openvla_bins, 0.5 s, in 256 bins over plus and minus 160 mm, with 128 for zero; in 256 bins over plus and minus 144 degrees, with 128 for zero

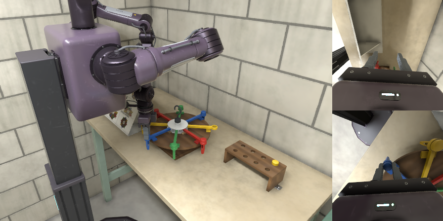R -85 110 1091, 2 88 48, 11 -48 87, 24. L -100 -210 1391, 1 88 47, 83 -27 49, 56. Base. Camera 743, -1 -88 -47

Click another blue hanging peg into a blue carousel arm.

129 115 122 128 128 128 0 128 128 128 128 128 128 131 128 128 128
